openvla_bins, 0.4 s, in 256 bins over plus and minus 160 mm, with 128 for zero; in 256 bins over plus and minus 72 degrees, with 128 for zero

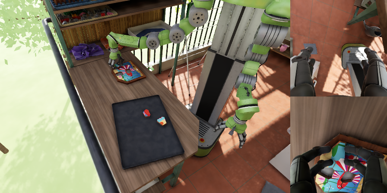R -239 -256 1428, 0 70 71, 67 -53 51, 29, tips 19 -24 130, 18 21 131, -18 21 131, -18 -22 130. L 469 222 942, 1 70 72, -73 -48 48, 126, tips 18 74 147, 18 -74 147, -18 -74 147, -18 74 147. Base. Camera 872, -1 -70 -72

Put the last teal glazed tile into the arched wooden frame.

129 129 127 128 128 128 30 128 128 128 128 128 128 128 128 128 128 128 128 128 128 128 128 128 128 255 128 128 128 128 128 128 128 128 128 128 128 128 128 128 128
